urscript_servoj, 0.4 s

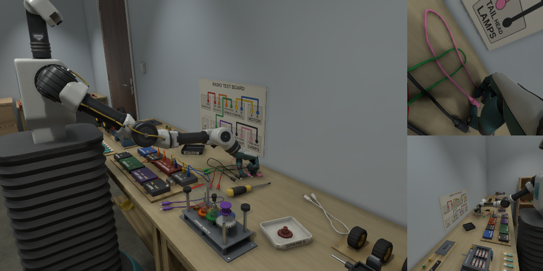R joints 48 14 39 -6 -45 -9, 658 -448 0, -1 -37 -93, 100 -3 0, 8, tips 18 31 107, 18 64 108, 6 44 74, -10 40 67, -21 39 60. Torso joints 341. Base. Camera -86 -1222 533, 53 79 -31, 83 -56 -3
servoj([0.8347, 0.2474, 0.6742, -0.1107, -0.7914, -0.1636])
rq_move(234)
set_thumb([0.018, 0.031, 0.107])
set_index([0.018, 0.064, 0.108])
set_middle([0.006, 0.044, 0.074])
set_ring([-0.010, 0.040, 0.067])
set_little([-0.021, 0.039, 0.060])
set_torso([0.341])
set_base([0.000, 0.000, 0.0000])

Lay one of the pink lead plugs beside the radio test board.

servoj([0.8310, 0.2415, 0.6808, -0.1182, -0.7948, -0.1572])
rq_move(233)
